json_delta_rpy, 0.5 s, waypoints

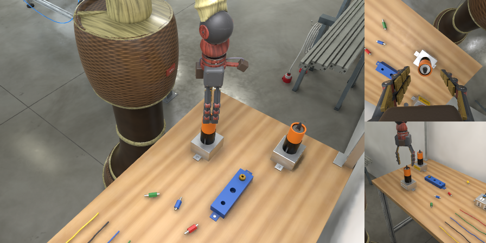R 461 -177 203, 1 0 -100, -52 86 -1, 81. Base. Camera 738 -794 883, -35 57 -74, 85 52 0

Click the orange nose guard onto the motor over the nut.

{"arm": {"position": {"x": 0.2, "y": 0.1, "z": 71.0}, "rotation": {"roll": 0.1, "pitch": 0.2, "yaw": 0.0}, "grip": 0.68}, "base": {"forward": 0.2, "left": 0.0, "turn_left": 0.0}}
